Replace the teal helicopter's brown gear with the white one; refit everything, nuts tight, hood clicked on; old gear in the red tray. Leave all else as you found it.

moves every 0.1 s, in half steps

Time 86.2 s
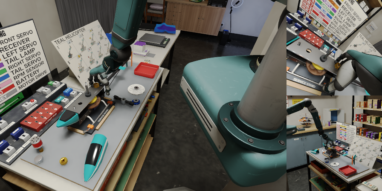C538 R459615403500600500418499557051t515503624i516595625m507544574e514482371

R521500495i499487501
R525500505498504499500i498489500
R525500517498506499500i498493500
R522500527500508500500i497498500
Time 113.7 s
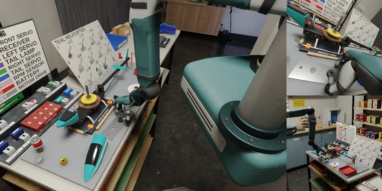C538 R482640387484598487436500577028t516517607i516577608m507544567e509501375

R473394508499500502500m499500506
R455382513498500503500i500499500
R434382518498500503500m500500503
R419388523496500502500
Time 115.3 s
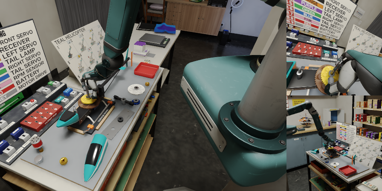C538 R447619397479596483437500577028t516517607i516576608m506544574e509488368

hold
hold
R500512500t501506500i501495500
R500524500
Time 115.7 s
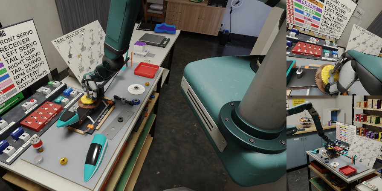C538 R447621397479596483437500577024t517520607i517574608m506544574e508489368

R500526500i501495500
R502518501i500495500
R503510499i500495500
Rt500499500i501495500
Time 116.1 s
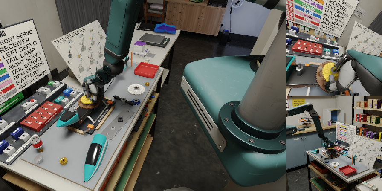C538 R447624397479596483437500577017t517523607i517567608m506544574e507493369

Rt499496500i501495500
Ri500495500
Ri500495500
Rt500501499i500499499
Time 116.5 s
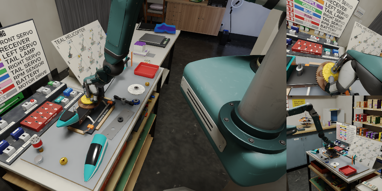C538 R447624397479596483437500577019t516520607i518563608m506544574e507493369

Rt500504499i500498498m500500499
Rt501507498i501496497m500500497
Rt501507498i501494497
Rm500500497
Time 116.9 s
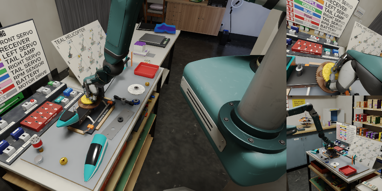C538 R447624397479596483437500577011t517527605i518562607m507544571e507493369

Rt500505499i501492497m500500497
Rt500504500m500500497
Ri501492497m500500497
R501498498t500503499m500500497
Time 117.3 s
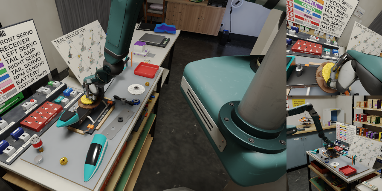C538 R447624397479596483437500577008t517530605i518562608m507544567e507493369

R501492498i502491496m500500497
R501464498m500500497
R501432498i502490496m500500497
R501402498
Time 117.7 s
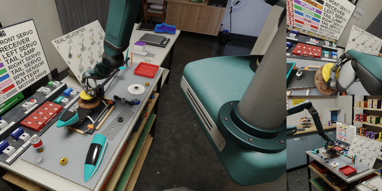C538 R447615397479596483437500578007t517531606i518562609m507544563e509487368

R501390498
R502398501
R507422507500502500500
R526464530500508500500
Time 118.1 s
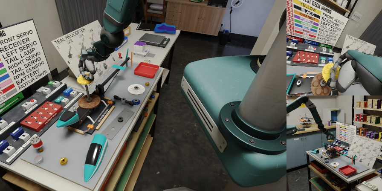C538 R448596398478596483438499578007t518530606i518561609m507544563e516471364

R545502555500514500500
R561534573498518499500
R569554583500522500500
R572568586500522500500
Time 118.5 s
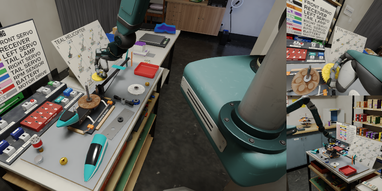C538 R460604413476596486449500586007t518530606i518561609m507544563e520474372

R571576584500522500500
R569586581500520500500
R564594573500518500500
R557602563502516501500
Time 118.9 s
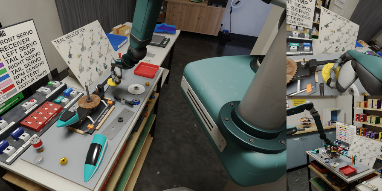C538 R473622428475596489461501592007t518530606i518561609m507544563e522488385

R546606553502512501500
R533602537502508501500
R521590522500504500500
R512568511
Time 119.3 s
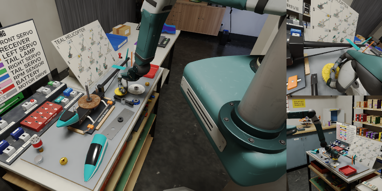C538 R478642435474596490466501594007t518530606i518561609m507544563e523508392

R505548503502500501500
R502526501502500501500
R502510501
hold
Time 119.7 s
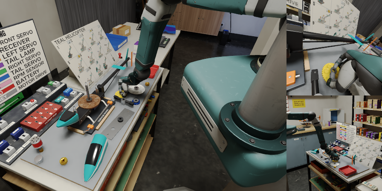C538 R478647435474596491466500594007t518530606i518561609m507544563e523514392

hold
R502502501t500501499i501495498
R502498501t499500500i500499500
R500486500t500498500i500502500
R498466499t499496500i499505500
R496440495t499490501i499513499m500500503
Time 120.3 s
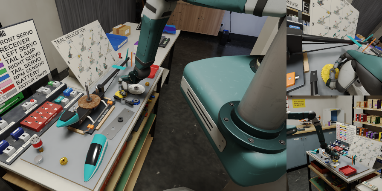C538 R478644435474596491466500594011t518528606i518563609m507544563e523511392

R491422489500498500500t498487502i498516499m500500506
R478406473500492500500t497491501i498511499m500499507
R461396454500488500500t499496500m500500506
R447396440498484499500m500500505
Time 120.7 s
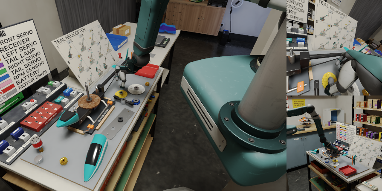C538 R474625430474596490462499593030t515516607i516578608m507543570e523493388

R436406427498482499500
R428418417498478499500
R425428411500478500500m500500501
R425440411500478500500
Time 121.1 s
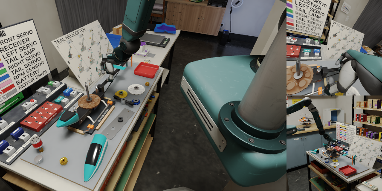C538 R461608414476596486449500586030t516516607i516578608m507543574e519478375

R428452414500478500500
R435468425500482500500
R448488438498486499500
R467522460498492499500
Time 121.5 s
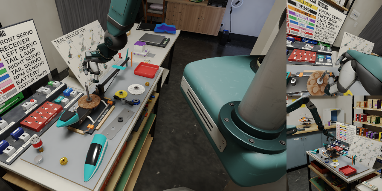C538 R449601399478596483438500579030t516516607i516578608m507543574e516473366

R484556482500496500500
R495580494
R498586496
R499576497
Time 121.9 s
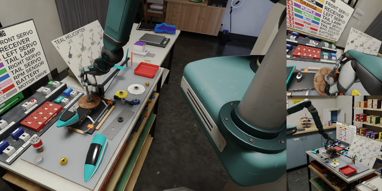C538 R447615397479596482437500578030t516516607i516578608m507543574e510485367

R501558498
R502532501
hold
hold
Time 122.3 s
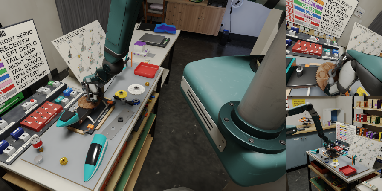C538 R446623397479596483437500578030t516516607i516578608m507543574e508492369

hold
hold
R502512501t500503499i500495500
R500524500t500504499
R500526500500500500500t501506500i501495500
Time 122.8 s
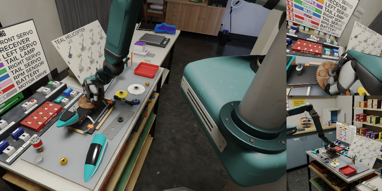C538 R447625397479596483437500578026t516518606i516575608m507543574e507494369

R500518500i501495500
R502510501i501495500
Ri500495500
R500500500t500501500i500495500
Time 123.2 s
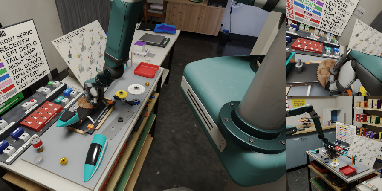C538 R447628397479596483437500578018t517523607i517569608m507543574e507496369

Rt500503500i500495500
Rt500504500i501495500
Rt501504500i501495500
Rt500504499i500500499
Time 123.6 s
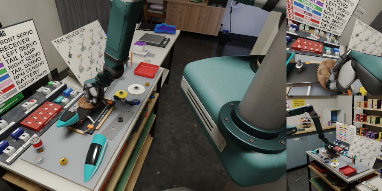C538 R446628397479596483437500578012t517526607i518564608m507543574e507496369

Rt501504499i500501499
Rt500501499i501496499
Rt500502498i501492497m500500497
Rt500505497i501490496
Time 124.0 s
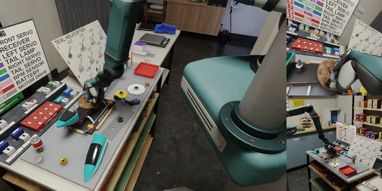C538 R446628397479596483437500578011t517528606i518563608m507543573e507496369

R503498499m500500497
R503490499t500505498m500500497
R501462498i502492496m500500497
R501430498m500500497
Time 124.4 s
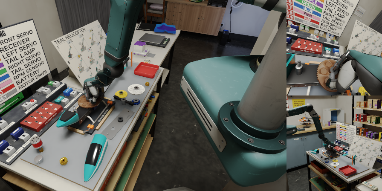C538 R447625397479596483437500578010t518529607i518563608m507544569e507494369

R500398500
R500384500i501491496m500500497
R500388500
R503404502m500500497
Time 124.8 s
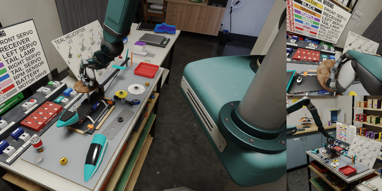C538 R447603397478596483437500578010t518529607i518563608m507544566e514475365

R515436520500504500500
R528468544500510500500
R548494571498518499500m500501499
R564510594498522499500
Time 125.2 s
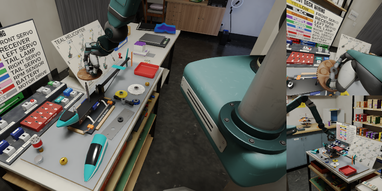C538 R452595405477596484442500582010t518529607i518563608m507544564e520469367

R573518606500524500500
R578522609500526500500
R578526609500526500500
R579528612500524500500
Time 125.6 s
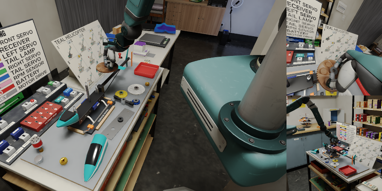C538 R467599427475596488458501591010t518529607i518563608m507545563e526473378

R577530611503524499500
R577532611502524501500
R578532609500522500500
R578534609501522498500
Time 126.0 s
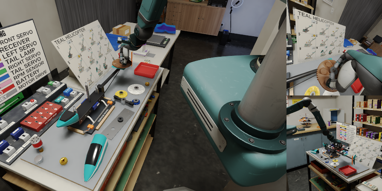C538 R482606449473596492474501597010t518529607i518563608m507545563e533480389

R577538608503522499500
R578542606502520501500
R578544606500520500500
R576548605500520500500
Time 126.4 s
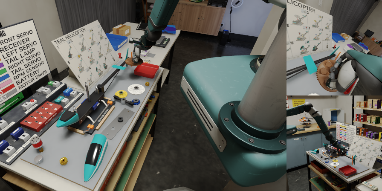C538 R497614471473596496488501599010t518529607i518563608m507545563e541492400

R573554603502518501500
R569560598503516499500t498504498
R562564586503514499500
R552564569503510499500
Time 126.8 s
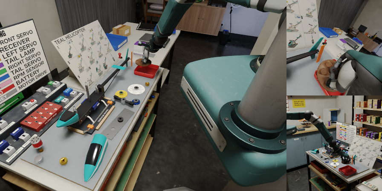C538 R510626490472596499500501600010t517529607i518563608m507545563e548511407

R535560545502508501500
R522552525
R509532511
hold
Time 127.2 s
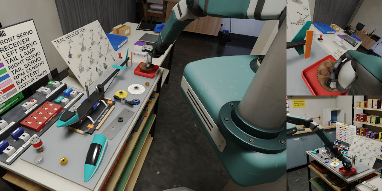C538 R515637497472596500504501600010t517529607i518563608m507545563e551526407

hold
hold
R503514499500500500500
R504528501
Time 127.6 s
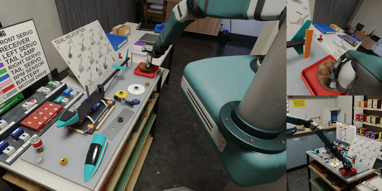C538 R515638497472596501504500600010t517529607i518564609m507545563e552527407

R503536499
R500534500
R500526500
R500516500
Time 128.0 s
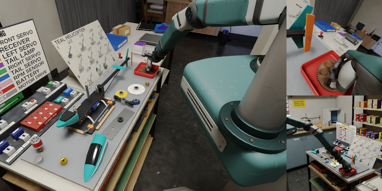C538 R515644497472596501504500600010t517529607i518563609m507545563e552535406

hold
hold
hold
Rt500502499i501495498
R502496501t500501500i500499500
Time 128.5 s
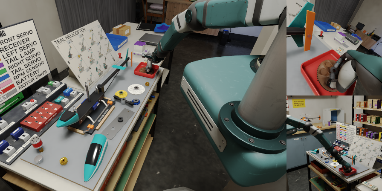C538 R515645497472596501504500600010t517529607i518564609m507545563e552536406

R502482501t500498500i500502500
R499468494t499495501i499504500
R491462474501500503500t499490501i499511499m500499503
R482466444501498503500t499488501i499513499m500500506
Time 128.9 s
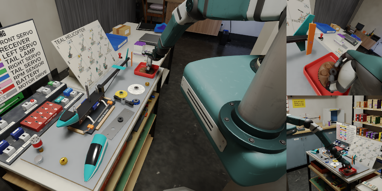C538 R514639494471596502504500600022t516521608i517572608m507544565e551528407

R468476408500498507500t499493499i499509499m500499507
R458486380500498510500m500500506
R454496362500496510500t500500499m500500505
R452502361499494509500
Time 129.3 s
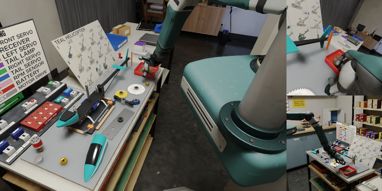C538 R506636469465594502501499600030t516516607i516578608m507544573e545511405

R454508372498494511500
R459514390499494509500
R469522418498494506500
R478528444498496503500
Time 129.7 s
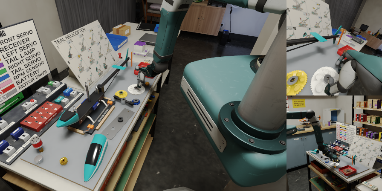C538 R500640449460592499497499600030t516516607i516578608m507544574e537508401

R486520471
hold
R497500498500500500500
hold
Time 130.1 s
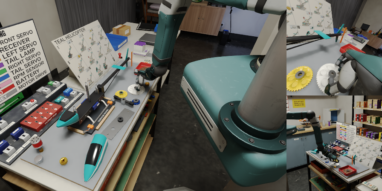C538 R498641447459591499497500600030t516516607i516578608m507544574e535509400

R498502499t501505500i501496500
R497514498500500500500t501505499
R498524496i501495500
R498524496t500503500i500495500
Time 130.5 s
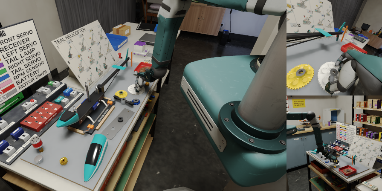C538 R498645446459591498496500600022t517521606i517573608m507544574e535512400

R499520497500500500500t500502500i500495500
Rt500502500i500495500
Ri501495500
Rt501503500i501495500
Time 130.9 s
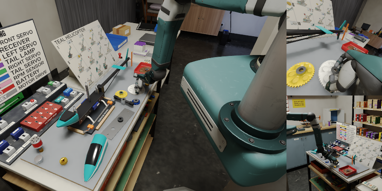C538 R498646446459591498496500600017t517523606i517567608m507544574e534514400

Rt501503500i501495500
Rt501504500i500501500
Rt500504500
Rt500504500
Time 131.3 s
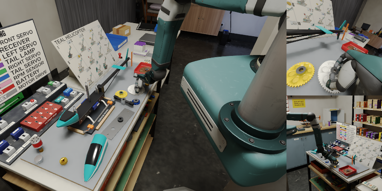C538 R498646446459591498496500600012t517528607i518567608m507544574e534514400

Rt500500499i500497499
Rt500502498i501493498m500500498
Rt500504498i501491497m500500497
Rt500505498m500500497
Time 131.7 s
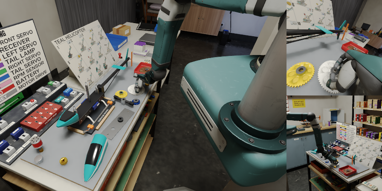C538 R498646446459591498496500600010t517528606i518563607m507544571e534514400

Rt501507498i501493498m500500497
R500492500m500500497
R500466500m500500497
R498436499i501492496m500500497
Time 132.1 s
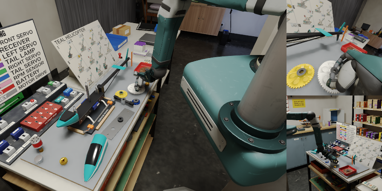C538 R498642446459591499496500600010t518529607i518564608m507544568e534512400

R488406492500496500500
R476394479500494500500m500500497
R457396461500488500500
R441408445500484500500
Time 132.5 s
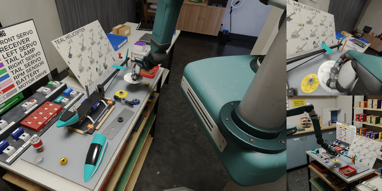C538 R492621441459591497491499600010t518529607i518563608m507544564e533493395

R428420432498480499500m500501498
R421430427498478499500
R416438421500476500500
R413446419500476500500
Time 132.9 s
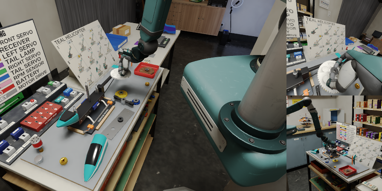C538 R477607426461591491475499597010t518529607i518563608m507545563e528479384

R411452418497476501500
R409456416499476502500
R409462414499476502500
R412468416500476500500
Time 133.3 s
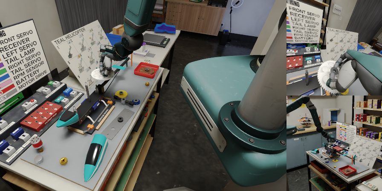C538 R459599409463591484460500591010t518529607i518563608m507545563e521472372

R421476424500480500500
R433486435500482500500
R452504453500488500500
R470516470
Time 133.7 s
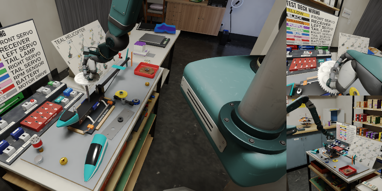C538 R447598397465592480449500586010t518529607i518563608m507545563e516471365

R486516485499498502500
hold
R501500498500500500500
hold
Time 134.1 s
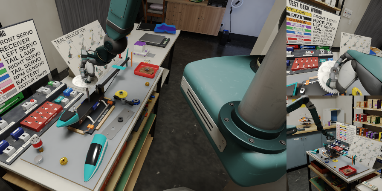C538 R446599396465591479449500586010t518529607i518563608m507545563e515473364

R500500500
R499504502
R501510503
R502518501
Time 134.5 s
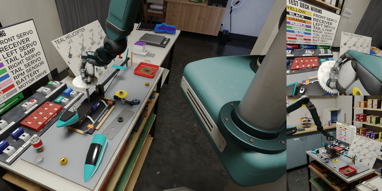C538 R446601396465591479449500586010t518529607i518563608m507545563e514474365

R502522501
R500524500
R500528500
R500542500
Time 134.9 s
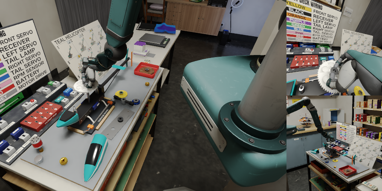C538 R446606396465591479449500586010t518529607i518563608m507545563e512478366

R502556501
R502564501
R502566501
R503566499
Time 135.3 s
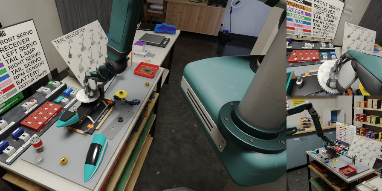C538 R446620396465591479449500586010t518529607i518563608m507545563e509489368

R502560501t499506497
R500544500
R500522500
R502506501
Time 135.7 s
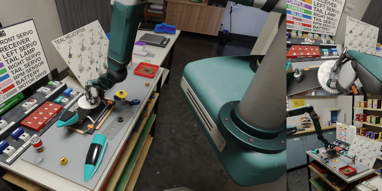C538 R446627396465591479449500586010t517529607i518564608m507545563e506497369

hold
hold
hold
Rt500503498i501496498
R500496500t499500500i500499500
